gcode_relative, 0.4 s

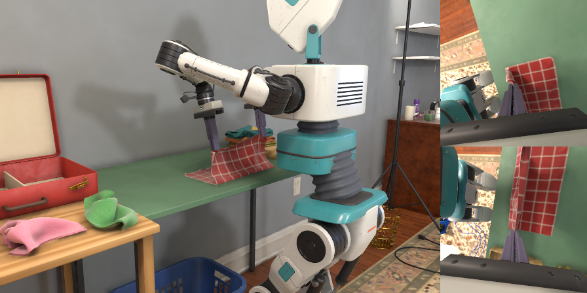R 380 -135 139, -24 7 -97, 97 -1 -24, 2. L 373 154 126, -24 -3 -97, 96 -12 -23, 2. Base. Camera -621 1139 421, 69 -70 -20, -71 -70 0

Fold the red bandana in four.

T1 G91 G1 X26.8 Y0.3 Z-12.7 A-0.4 B1.5 C0.3 S0.0
T2 G91 G1 X23.5 Y0.1 Z-11.7 A1.2 B1.7 C1.7 S0.0
